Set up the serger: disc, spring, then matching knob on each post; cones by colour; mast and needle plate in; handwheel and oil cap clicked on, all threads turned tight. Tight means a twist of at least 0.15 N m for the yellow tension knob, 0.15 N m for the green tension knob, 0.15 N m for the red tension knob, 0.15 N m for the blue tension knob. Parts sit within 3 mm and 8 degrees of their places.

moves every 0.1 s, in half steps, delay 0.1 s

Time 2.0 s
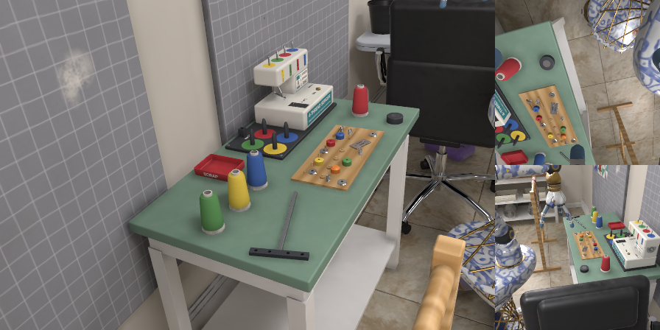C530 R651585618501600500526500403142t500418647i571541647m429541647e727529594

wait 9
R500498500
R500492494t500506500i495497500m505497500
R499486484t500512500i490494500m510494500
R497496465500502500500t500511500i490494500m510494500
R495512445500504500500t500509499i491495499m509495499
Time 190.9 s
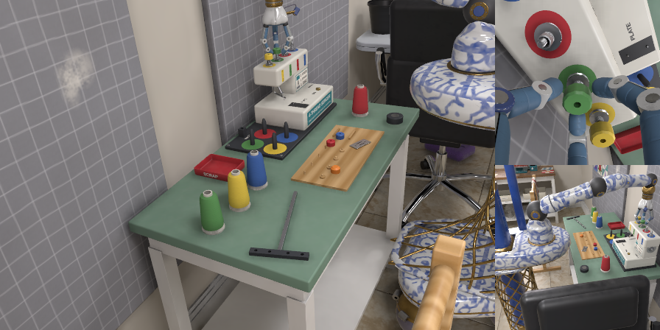C530 R513620651500600500512500401033t500476646i521512646m479512646e590556623

R499500499501378501500
R500500500501386501500
R501500501500426500500
R500498500500470500500
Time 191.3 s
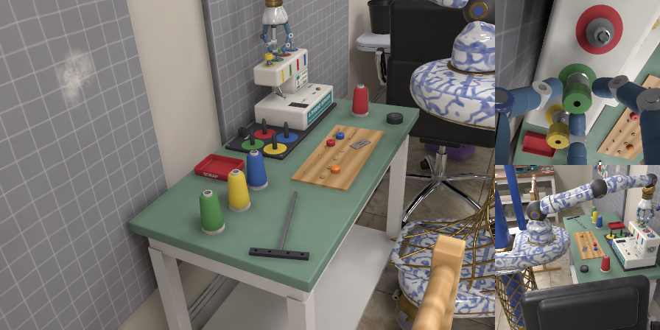C530 R513620651500600500581500441033t500476646i521512646m479512646e590558625

hold
hold
R500500500500504500500t500501500i498499500m502499500
R500500500500506500500t500504500i496498500m504498500
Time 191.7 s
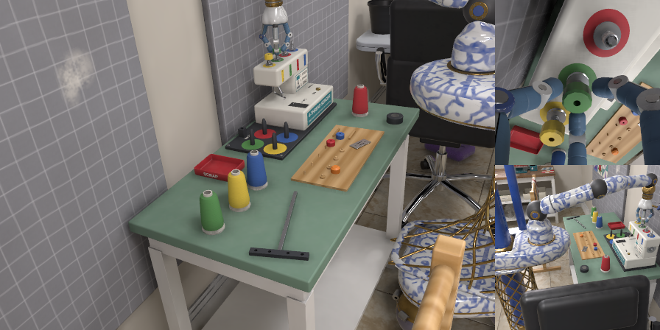C530 R513620651500600500584500446033t500476646i521512646m479512646e590558625

R500500500500514500500m504498500
R500500500500530500500t500504500i496498500m504498500
R500500500500566500500t500499500i496498500m504498500
R501500499500600500500i501500500m504498500
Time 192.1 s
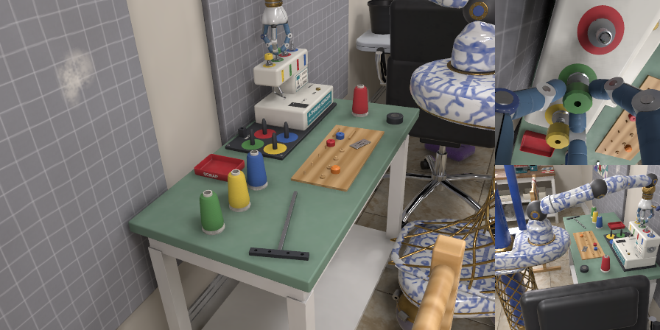C530 R513620651500600500574500433025t500479646i518510647m483510647e590558625

R500500500500616500500t500507497i490495495m510494495
R500500500499620499500t500517493i479489488m520488487
R500500503499620499500t500523489i472484481m526483480
R501498501500622500500m525482481e499498499
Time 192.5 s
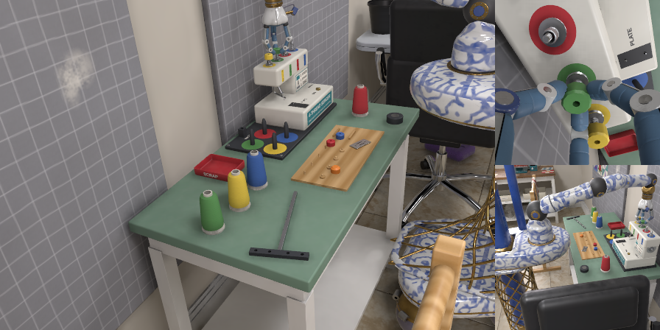C530 R513620650500600500500500400020t500481645i516509646m487511646e589556623

R501498501500622500500i474485482
R501498501500620500500
R501498501499620499500
R503498500497622500500
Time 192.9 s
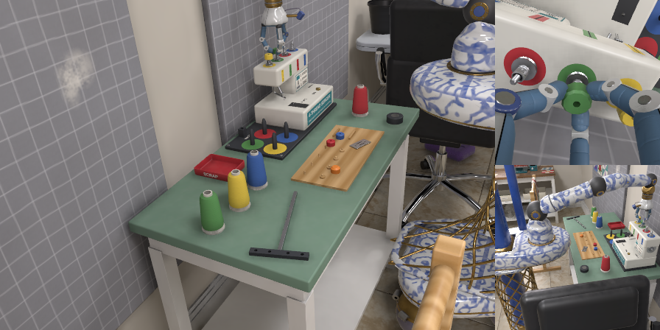C530 R513620651500600500424500435020t500481645i515509646m487511646e589556622

R503498500499622501500
R503498500500620500500
R503498500499620499500
R503498500499620499500
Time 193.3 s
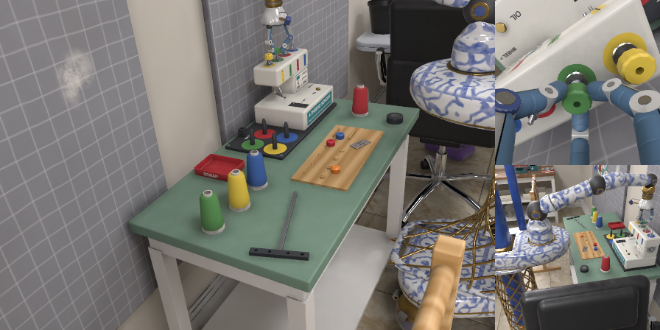C530 R513620651500600500402500517020t500482645i515509646m487511646e588555621

R503498500500622500500t500520489m523480481
R503498500500622500500
R503498500500620500500e501494499
R501498499500620500500
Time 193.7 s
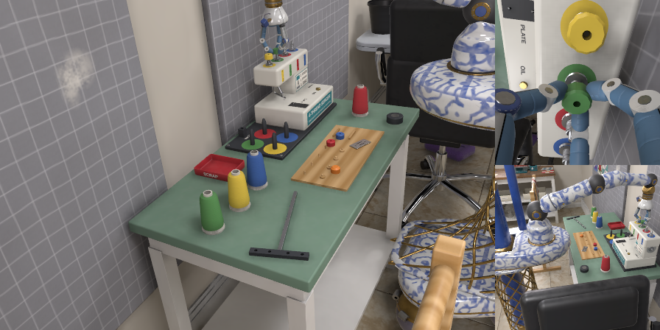C530 R513620651500600500450500587020t500481645i515509646m487511646e587554618

R501498499500620500500
R501498499499612501500
R501498499499572501500
R501498499500530500500
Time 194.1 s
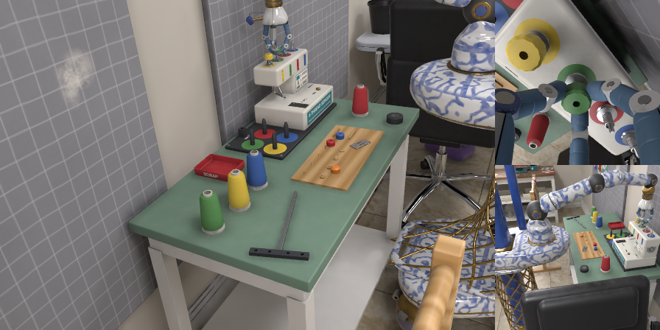C530 R513620651500600500529500596020t500481645i515509646m487510645e587553618

hold
hold
R500498500500500500500t500516492i480489488m518486488
Rt500506498i493496497m506495497
R501498499500494500500t500499500i501500500m499500500
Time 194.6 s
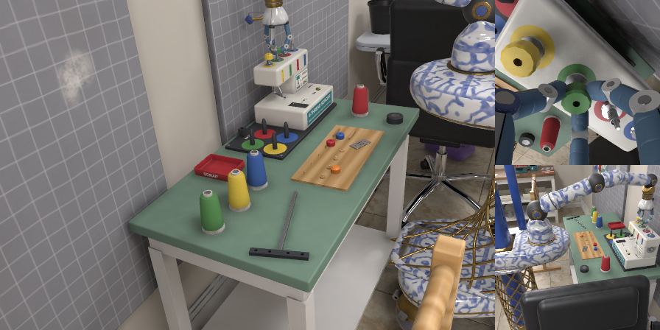C530 R513620651500600500534500594020t500481646i515509646m487511646e587553617

R501498499500480500500t500499500i501500500m499500500
R500500500500440500500t500498500i501500500m499500500
R499500499500402500500t500498499i501500499m499501499
R500500500501382501500m499501499
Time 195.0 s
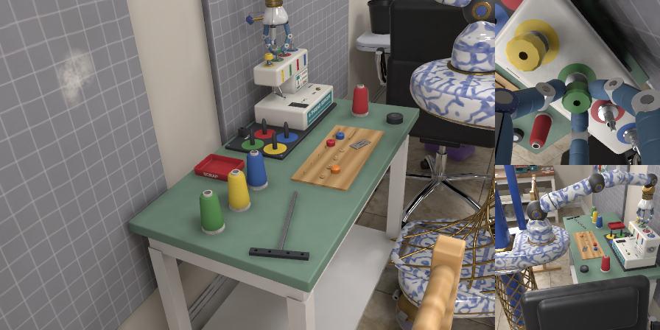C530 R513620651500600500516500599025t500479646i517511646m485511646e587553618

R501500499501378501500i501500499
R500498500500378500500t500501500
R500498500501378499500
R500500500501378499500
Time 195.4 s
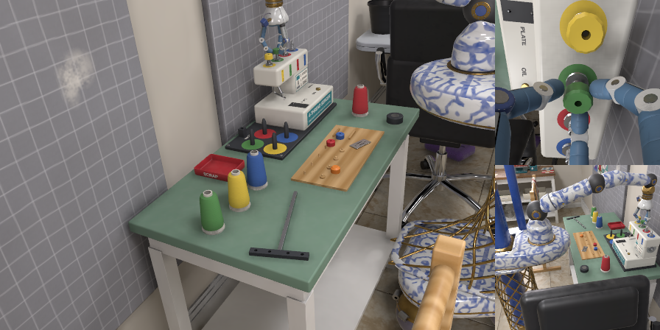C530 R513620651500600500427500568027t500478645i519511645m483512645e588554619

R503500500500376500500
R500500500500376500500e507510513
R500500500500378500500
R500500500500378500500
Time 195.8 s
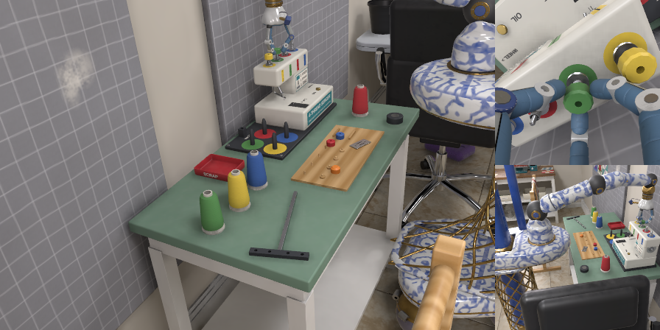C530 R513620651500600500400500497027t500478645i519511645m483513645e588555621

R501500499500378500500
R501500499501378501500
R500500500501376501500
R500498500500378500500
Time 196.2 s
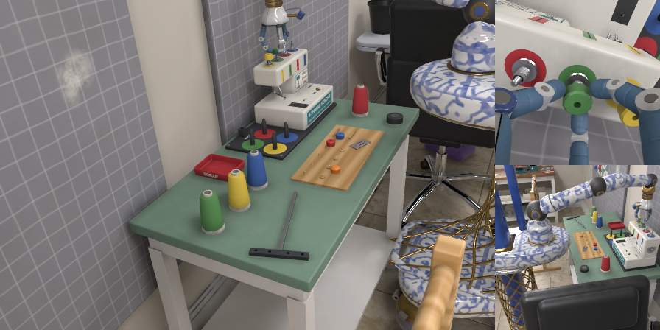C530 R513620651500600500439500421027t500478645i519511645m483513646e589556623

R500500500500378500500
R500500500501378501500
R500500500501378501500t500499501i501500501m498500501
R501498499501376501500
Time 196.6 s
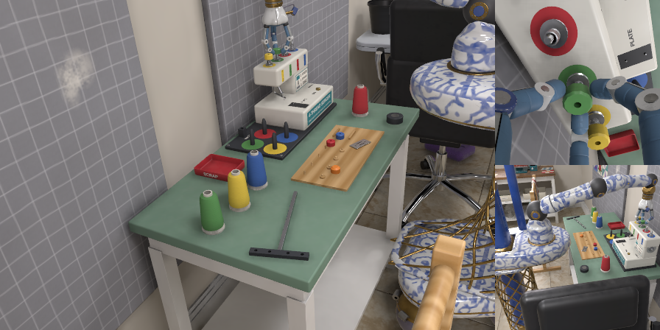C530 R513620651500600500522500403027t500478645i519511645m483512646e590557624

R500498500500386500500e505510509
R501500501500426500500t500499500i501501500m498500500
Rt500499500
Rm498500500
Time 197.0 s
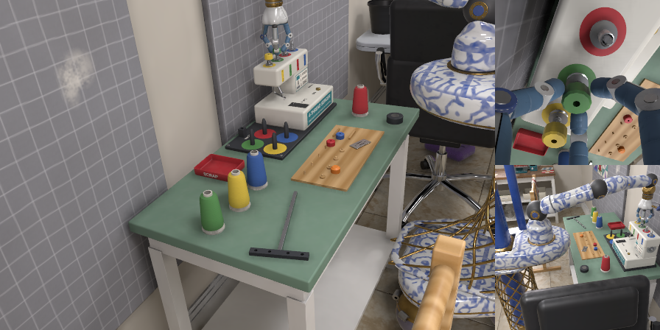C530 R513620651500600499583500444030t500477646i520511646m481513646e590558625

Rt500499500
Rt500502500i498499500m501498500
R500498500500502500500t500504500i496498500m503497500
R500498500500506500500m504498500
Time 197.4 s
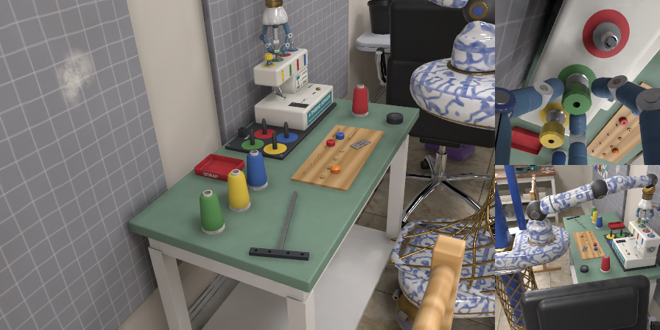C530 R513620651500600499584500446030t500477646i520511646m480512646e590558625

R500500500500514500500t500502500i496498500m504498500
R500500500500528500500t500499500i496498500m504498500
R500500500500564500500t500501500i501500500m500499500
R500500500500600500500t500509497i490495495m510493495
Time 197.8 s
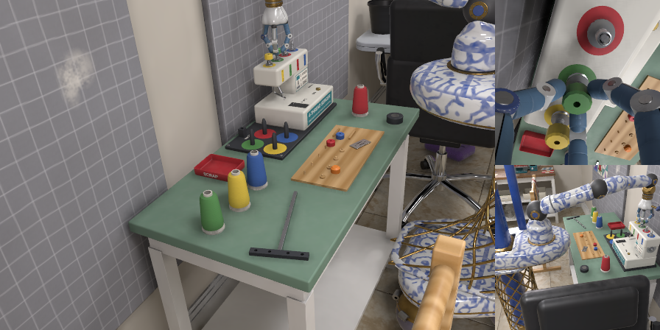C530 R513620651500600499574500433025t500478647i517509647m483511647e590558625

R500500500500618500500t500518492i479489487m521487487
R500498500500620500500t500522488i471485481m528483480
R500498500499620499500i472486481
R500498500499622499500i473487482
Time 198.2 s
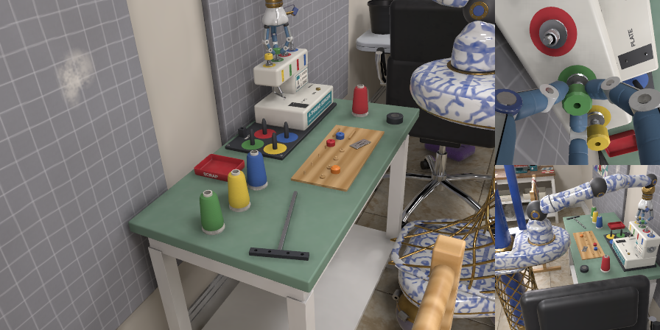C530 R513621651500600500500500400020t500482645i516507646m485510646e590556624

R500498500500622500500
R500498500500620500500m526483481e499498496
R500498500499620499500
R500498500499622499500
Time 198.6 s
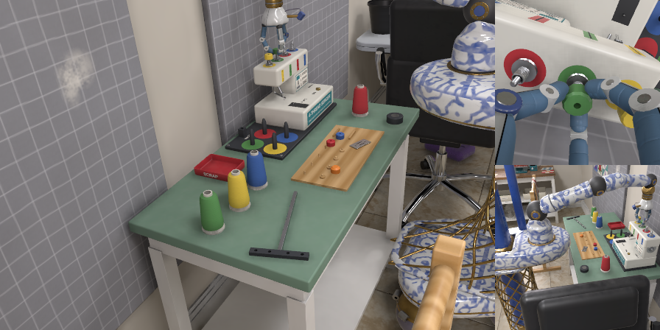C530 R513621651500600500417500444020t500482645i516507646m485511646e589556622

R500498500500622500500
R501498501500620500500i472488482
R501498501500620500500
R501498501500620500500
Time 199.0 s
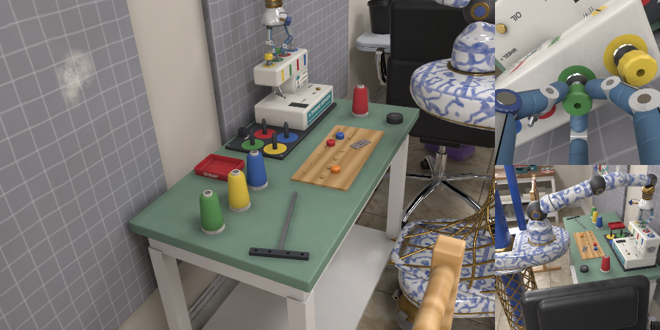C530 R513621651500600500404500528020t500482645i516507646m485510646e588555620

R501498501500622500500
R501498501499622501500
R501498501499620501500e500496500
R501498501500620500500i471489482m526482481
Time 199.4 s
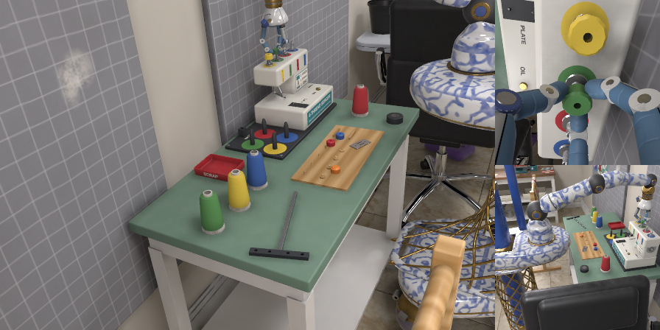C530 R513621651500600500450500587020t500482645i516507646m485511646e588554618

R501498501499620499500
R501498501500614500500
R503498500500572500500
R503496500500528500500
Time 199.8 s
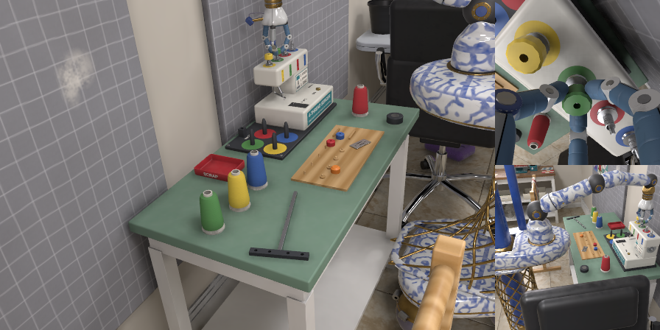C530 R513621651500600500529500596020t500482645i516507646m485510646e587554617

hold
hold
R503498500500500500500t500515492i478491487m520486487
Rt500505498i492497497m507495497
R503498500500494500500t500499500i500501500m499500500
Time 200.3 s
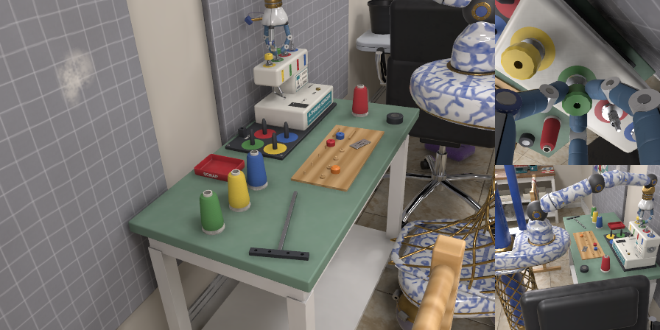C530 R513621651500600500535500594020t500482645i516507646m485510646e587554617

R503498500500480500500t500499500i501501500m499501500
R503498500500440500500t500499500i501501500m499501500
R501498499500400500500t500499499i501501499m499501499
R501500499500380500500t500499499i501501499m498501499
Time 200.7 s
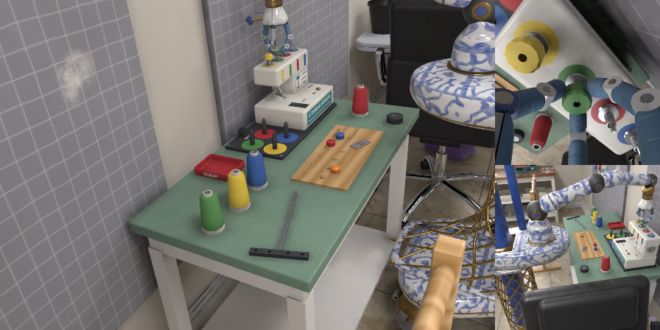C530 R513620651500600500516500599025t500479646i518509646m483511646e587553617

R500500500500376500500m499501500
R500500500500378500500i501500500m499501500
R500500500501378501500
R500500500501378501500
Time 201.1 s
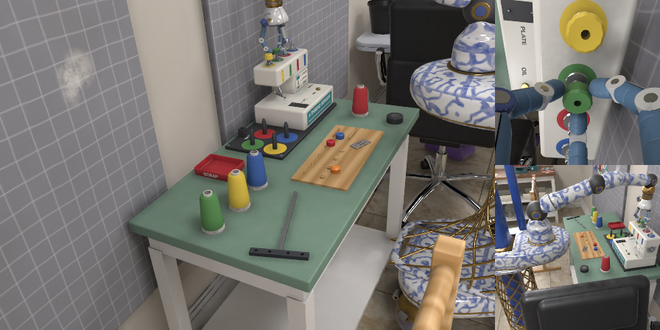C530 R513620651500600500435500576028t500478645i520510646m481512646e588554619

R500500500500378500500t500499501i501501501m499500501e507510513
R500500500501378499500t500498501i501502501m498500501
R500500500500376500500
R501498499500376500500
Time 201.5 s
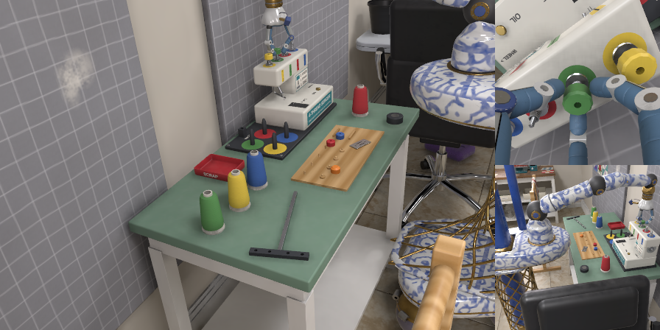C530 R513621651500600500400500498030t500477646i520511646m480512647e589555621

R501500499500378500500
R500500500501378501500
R500500500501378501500
R501498501503378500500
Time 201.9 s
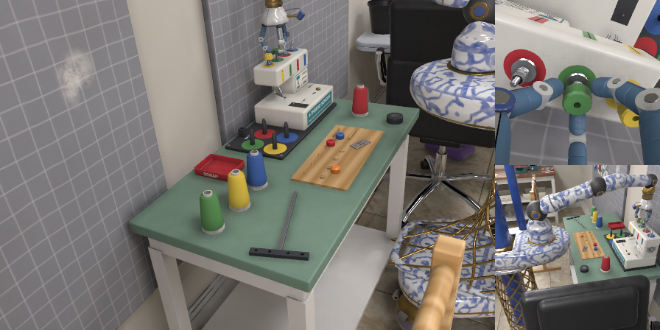C530 R513621651500600500439500421031t500476646i521511647m479512647e589556623

R500500500501378499500
R499500499500378500500
R500500500500376500500
R501498499501376501500e504506513
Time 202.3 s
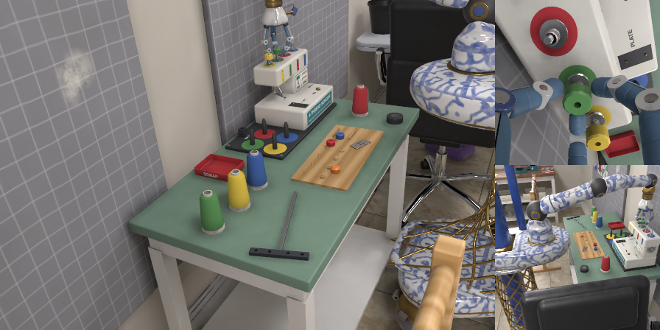C530 R513621651500600500522500403031t500476646i521511647m479512647e589557623

R501500499501386501500
R500500500500428500500
R499498501500472500500
hold
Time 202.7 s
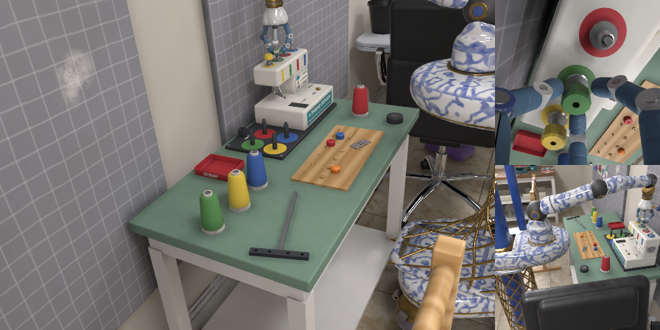C530 R513621651500600500583500444031t500476646i521511647m479512647e590558625

hold
R501500499500502500500t500502500i498499500m502498500
R501500499500506500500t500504500i496498500m504497500
R500500500500516500500i496498500m505497500
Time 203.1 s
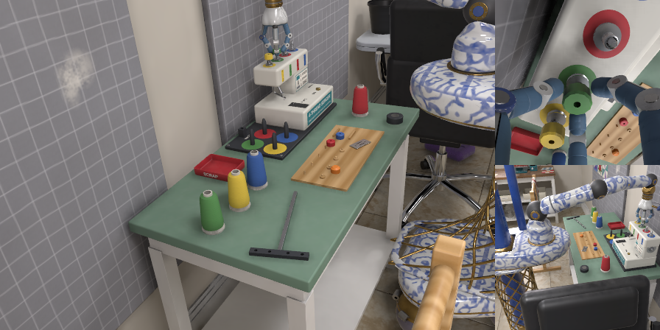C530 R513620651500600500584500446031t500477646i520511647m480512647e590559625

R500498500500530500500t500504501i496498500m505498500
R500498500500564500500t500499500i496498500m501500500
R501500501500598500500t500504498i494497497m506496497
R501500501500616500500t500513493i483491490m517489490
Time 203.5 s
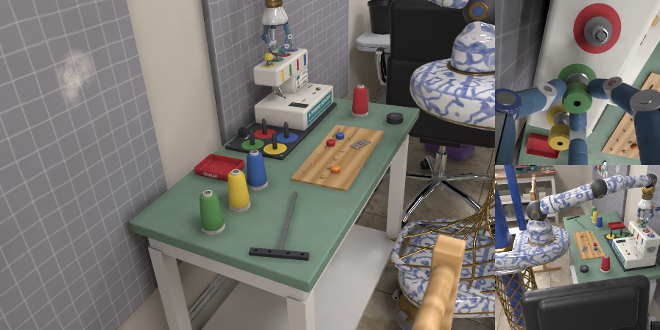C530 R513620651500600500568500427024t500479647i517509647m483511647e590558625

R500500500500620500500t500522489i474486483m526483482
R500498500500622500500t500523488i473485481m528482480
R501498501497622500500
R501498501497620500500m528484480e499500499
